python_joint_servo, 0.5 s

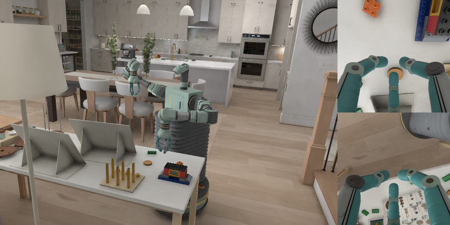R joints 127 56 -83 118 -110 146 119, 328 -274 344, 0 0 -100, 28 96 0, 18, tips 0 -17 147, 15 8 147, -15 8 147. L joints 97 54 -95 96 -122 111 67, 509 331 116, 0 0 -100, 48 87 0, 24, tips 0 19 147, 17 -10 147, -17 -10 147. Torso joints 205. Base. Camera 1527 1453 833, -65 -70 -29, -74 67 5
right.servo_j([2.224, 0.982, -1.448, 2.063, -1.917, 2.540, 2.073])
right.gripper.move(0.018)
right.move_thumb(0.000, -0.017, 0.147)
right.move_index(0.015, 0.008, 0.147)
right.move_middle(-0.015, 0.008, 0.147)
left.servo_j([1.697, 0.939, -1.650, 1.677, -2.127, 1.930, 1.175])
left.gripper.move(0.024)
left.move_thumb(0.000, 0.019, 0.147)
left.move_index(0.017, -0.010, 0.147)
left.move_middle(-0.017, -0.010, 0.147)
torso.move(0.205)
base.move(0.000, 0.000, 0.000)

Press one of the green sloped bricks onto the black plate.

left.servo_j([1.731, 0.801, -1.699, 1.805, -2.054, 1.853, 0.566])
left.move_thumb(0.000, 0.020, 0.147)
left.move_middle(-0.018, -0.010, 0.147)
base.move(0.000, 0.000, -0.001)
